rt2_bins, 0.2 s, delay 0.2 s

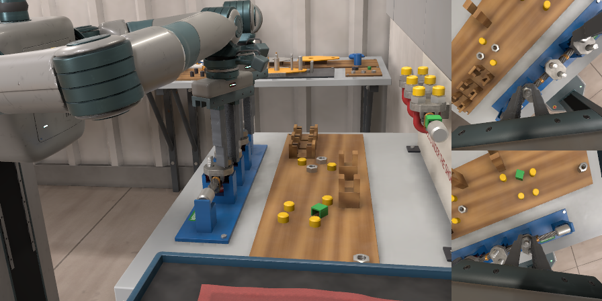R 545 -70 96, 0 0 -100, -45 -89 0, 23. L 534 119 96, 0 0 -100, -56 -83 0, 23. Camera 818 -1006 447, -27 91 -33, 96 26 -6

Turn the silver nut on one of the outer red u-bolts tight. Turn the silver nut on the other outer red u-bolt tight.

0 128 129 128 128 128 147 189 128 129 129 128 128 147 189
